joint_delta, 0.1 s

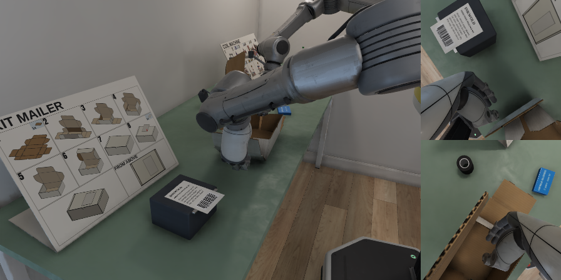R joints 94 57 -112 96 -63 39 -43, 603 -89 878, 13 83 -54, -3 -54 -84, 28, tips 15 29 134, 25 72 135, 7 74 136, -11 72 131. L joints 81 74 -103 92 -56 53 -77, 581 251 878, -4 -85 -53, -2 -53 85, 16, tips 16 -34 134, 25 -66 136, 7 -66 136, -12 -67 132. Torso joints 659. Base. Camera 406 978 1282, 30 -84 -45, -94 -33 0

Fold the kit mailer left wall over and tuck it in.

R477498506492503490475512t500500500i506522502m500502501r497523502 L499497501495502503498499t500499500i499500500m500501500 T499 B500500500
